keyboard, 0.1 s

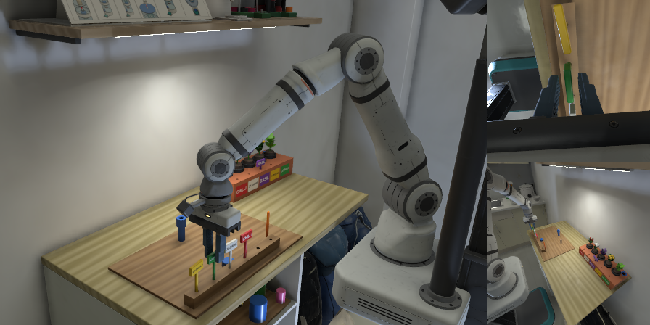R -48 563 909, 0 100 0, -80 0 60, 22. Base. Camera 665, 1 35 94, 100 -3 0

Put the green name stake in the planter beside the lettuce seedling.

> f1 x16
